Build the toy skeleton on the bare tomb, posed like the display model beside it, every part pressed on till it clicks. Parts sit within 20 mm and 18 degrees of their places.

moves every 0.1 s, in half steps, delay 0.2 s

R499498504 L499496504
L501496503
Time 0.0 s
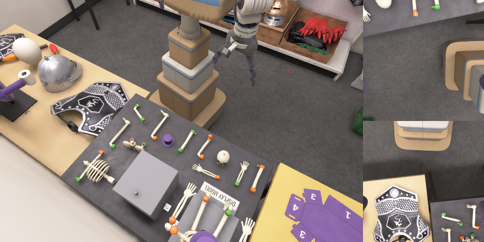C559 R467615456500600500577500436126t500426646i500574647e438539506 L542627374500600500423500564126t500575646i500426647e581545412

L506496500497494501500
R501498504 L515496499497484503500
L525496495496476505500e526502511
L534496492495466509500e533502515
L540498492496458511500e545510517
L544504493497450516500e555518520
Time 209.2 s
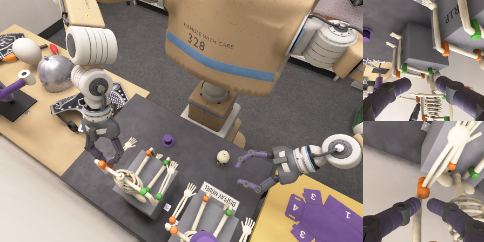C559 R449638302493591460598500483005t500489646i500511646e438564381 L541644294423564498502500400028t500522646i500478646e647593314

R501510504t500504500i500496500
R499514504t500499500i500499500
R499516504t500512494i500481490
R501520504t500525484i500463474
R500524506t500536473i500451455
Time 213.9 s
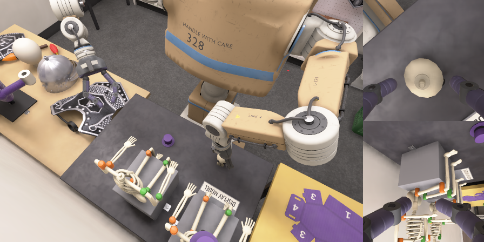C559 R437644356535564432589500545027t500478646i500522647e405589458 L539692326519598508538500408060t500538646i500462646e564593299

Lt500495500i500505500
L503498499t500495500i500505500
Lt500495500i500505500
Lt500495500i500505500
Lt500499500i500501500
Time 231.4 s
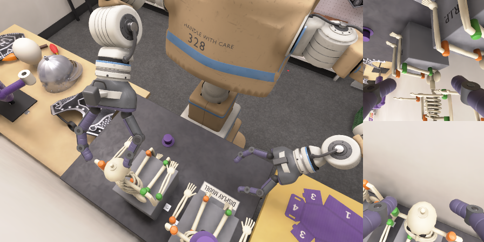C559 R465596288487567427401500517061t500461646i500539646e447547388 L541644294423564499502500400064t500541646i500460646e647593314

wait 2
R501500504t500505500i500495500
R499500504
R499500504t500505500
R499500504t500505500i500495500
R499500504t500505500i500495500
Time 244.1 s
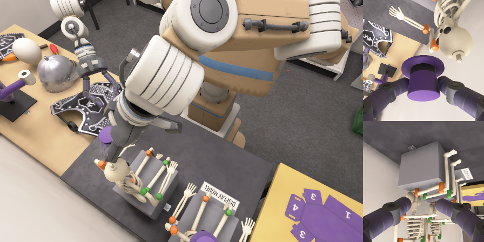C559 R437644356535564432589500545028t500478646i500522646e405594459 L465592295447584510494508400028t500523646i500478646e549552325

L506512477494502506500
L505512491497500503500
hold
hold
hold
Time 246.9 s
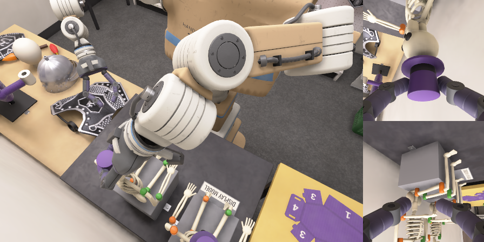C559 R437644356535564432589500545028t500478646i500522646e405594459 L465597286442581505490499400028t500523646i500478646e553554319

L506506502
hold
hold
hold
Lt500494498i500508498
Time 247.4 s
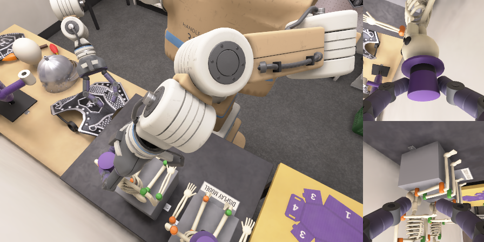C559 R437644356535564432589500545028t500478646i500522646e405594459 L465599286442581505490499400028t500523646i500478646e554555318

Lt500499500i500501500
Lt500502500i500498500
Lt500504500i500496500
Lt500507500i500493500
Lt500507500i500493500
Lt500504500i500495500
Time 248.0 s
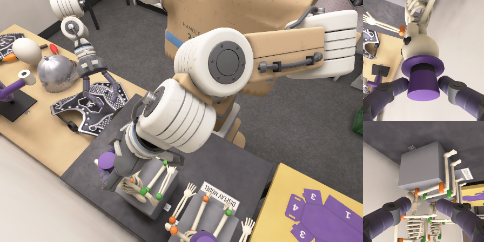C559 R437644356535564432589500545028t500478646i500522646e405594459 L465599286442581505490499400034t500526646i500475647e554555318

Li500498500
L508494502
L516484501
L516474501500496500500
L510466503500486500500
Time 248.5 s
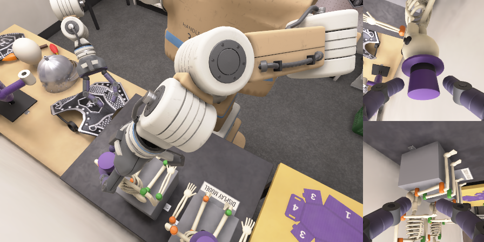C559 R437644356535564432589500545028t500478646i500522646e405594459 L466598286442581505490499400045t500531646i500469647e554555318

L501466504500478500500
L496470505502474501500
L496480505501480503500
L501490504499490502500
L504496499
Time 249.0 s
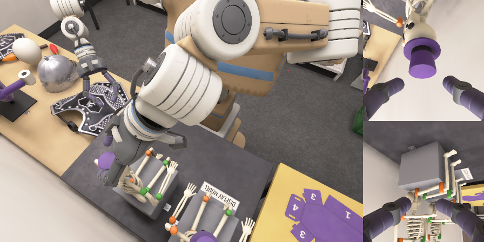C559 R437644356535564431589500545028t500478646i500522646e405594459 L466590286441581496506500400045t500531646i500469647e554551322

L504498501500500500500
L505498504
hold
L506500502t500496500i500505500
hold
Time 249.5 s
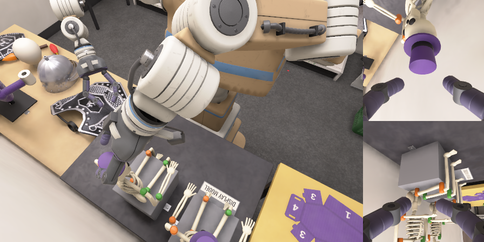C559 R437644356535564432589500545028t500478646i500522646e405594459 L465590286441581495509500400045t500531646i500469647e553550323

Lt500496500i500505500
L506500502t500496500i500505500
L506502502t500496500i500505500
L505502504t500496500i500505500
L505502504t500496500i500505500
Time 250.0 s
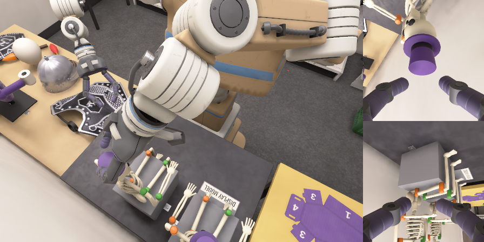C559 R437644356535564432589500545028t500478646i500522646e405594459 L465590286441581495509500400033t500525646i500475647e553550322

Lt500496500i500505500
L504500501t500496500i500505500
L504502501t500496500i500505500
L505502504t500496500i500505500
Lt500496500i500505500
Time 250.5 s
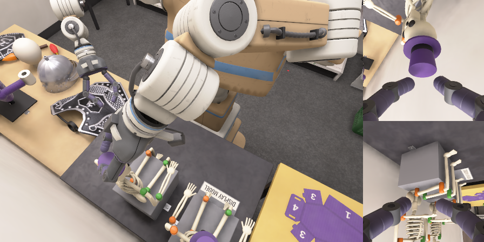C559 R437644356535564432589500545028t500478646i500522646e405594459 L465591286441581495509500400020t500519646i500483647e554551322

L506500502t500496500i500505500
L506502502t500496500i500505500
Lt500496500i500505500
L506500502t500496500i500505500
L506500502t500496500i500505500
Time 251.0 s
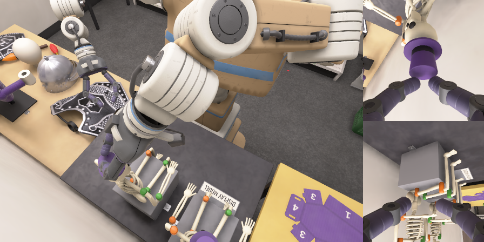C559 R437644356535564432589500545028t500478646i500522646e405594459 L465592286441581495509500400007t500513646i500489647e554551321

L506502502t500496501i500505500
L503504503t500496501
L503510503t500495500
L505516504t500487494i500520490
L505522504t500476485i500535476
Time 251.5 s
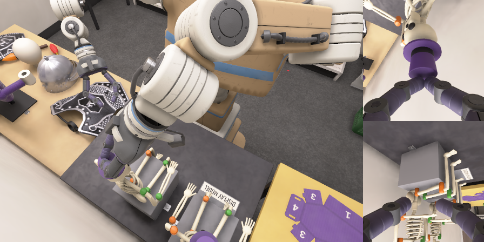C559 R437644356535564431589500545028t500478646i500522646e405594459 L465593286441581494509500400000t500508647i500494647e555551321

L503528503t500466475i500546459
L503534505t500464472i500548453
L503536505
Li500547455
Lt500465474
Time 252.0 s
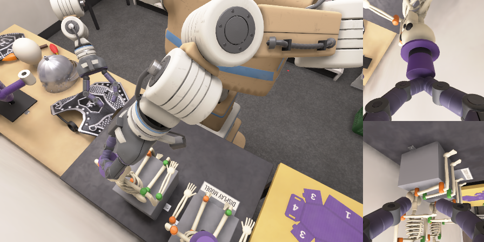C559 R437644356535564431589500545028t500478646i500522646e405594459 L466593286439579493509498400000t500506645i500497646e557551319

hold
hold
L505500504503500497500t500470478i500543462
L510470503502500501500t500490493i500519486
L531464502504500501500t500517501i500485500
L562482503511500499500t500526502i500472501
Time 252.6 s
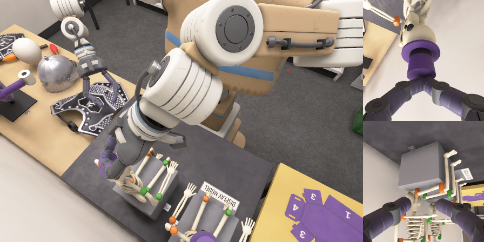C559 R437645356535564432589500545028t500478646i500522646e405594458 L466593286440580494509499400000t500506644i500497646e556551319

L580514499515502499500t500524502
L588538493515506499500
L593554492512508502500i500491500
L592562494511510506500e606542444
L595564499508510509500
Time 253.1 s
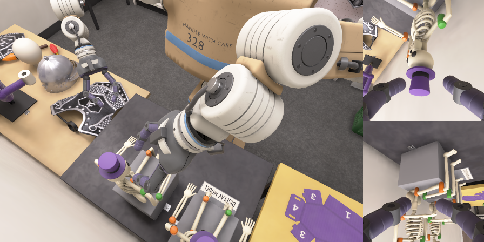C559 R437644356535564431589500545028t500478646i500522646e405594459 L483594285439579503507509401045t500532646i500470647e573550310

L594566503503510509500
L592566509501510511500
L591568513498508512500
L587568516496504513500
L586568521494502513500
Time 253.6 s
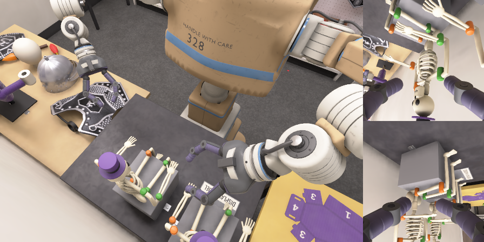C559 R437644356535564431589500545028t500478646i500522646e405594459 L508613285433573511497512401048t500532646i500468646e605565298

L586568526492500512500
L583566529490498511500
L576564531491496508500
L565558527492494506500
L551556519495494503500
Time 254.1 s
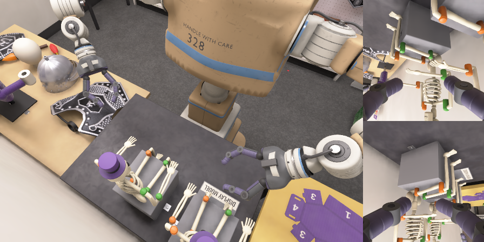C559 R437644356535564432589500545028t500478646i500522646e405594459 L531632291424565505497504400048t500532646i500468646e635583305

L537548510497494501500
L520530504498496499500
L508510502
hold
hold
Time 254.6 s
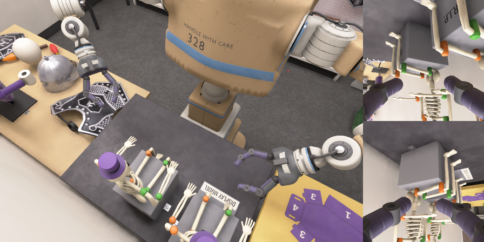C559 R437644356535564432589500545028t500478646i500522646e405594459 L541644294423564499502500400048t500532646i500468646e647591314

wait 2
L499496502
L496496501
hold
L499496502
hold
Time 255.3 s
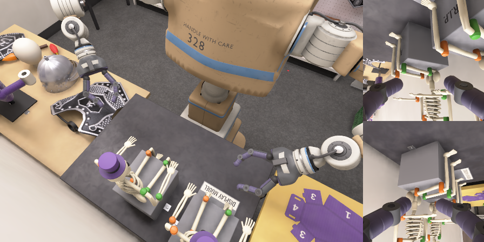C559 R437644356535564432589500545028t500478646i500522646e405594459 L540644294423564499502500400048t500532646i500468646e646591314

hold
L501498503
hold
hold
hold
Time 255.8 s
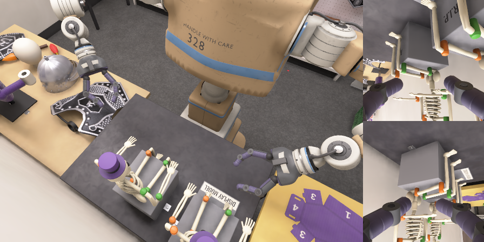C559 R437644356535564432589500545028t500478646i500522646e405594459 L540644294423564499502500400048t500532646i500468646e646591313

hold
hold
hold
hold
hold
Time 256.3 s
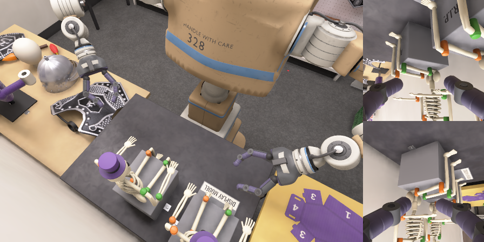C559 R437644356535564432589500545028t500478646i500522646e405594459 L540644294423564499502500400048t500532646i500468646e646591313

done
